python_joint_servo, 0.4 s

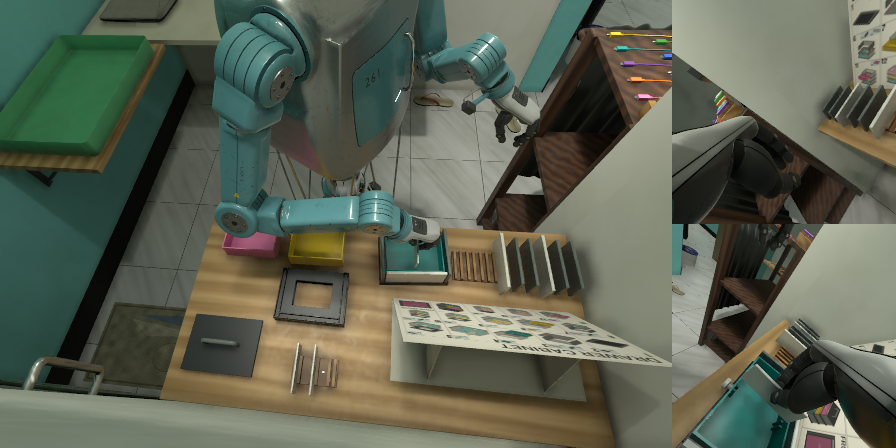R joints -8 25 -18 125 27 -67 -4, 330 -147 112, -3 8 -100, 83 55 1, 0, tips 15 40 124, 21 54 125, 4 54 126. L joints 12 12 -35 133 -19 -106 41, 391 152 227, 8 7 -99, -96 -25 -9, 16, tips 15 -31 124, 21 -62 125, 4 -62 125. Torso joints 419. Base. Camera 420 -530 878, -32 36 -88, 81 58 -6
right.servo_j([-0.147, 0.429, -0.316, 2.174, 0.470, -1.165, -0.066])
right.gripper.move(0.000)
right.move_thumb(0.015, 0.040, 0.124)
right.move_index(0.021, 0.054, 0.125)
right.move_middle(0.004, 0.054, 0.126)
left.servo_j([0.211, 0.209, -0.606, 2.313, -0.338, -1.847, 0.720])
left.gripper.move(0.016)
left.move_thumb(0.015, -0.031, 0.124)
left.move_index(0.021, -0.062, 0.125)
left.move_middle(0.004, -0.062, 0.125)
torso.move(0.419)
base.move(0.000, 0.000, 0.000)

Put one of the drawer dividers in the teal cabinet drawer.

right.servo_j([-0.179, 0.451, -0.319, 2.152, 0.481, -1.071, -0.116])
right.move_thumb(0.017, 0.057, 0.118)
right.move_index(0.020, 0.044, 0.121)
right.move_middle(0.005, 0.048, 0.123)
left.move_middle(0.004, -0.063, 0.125)
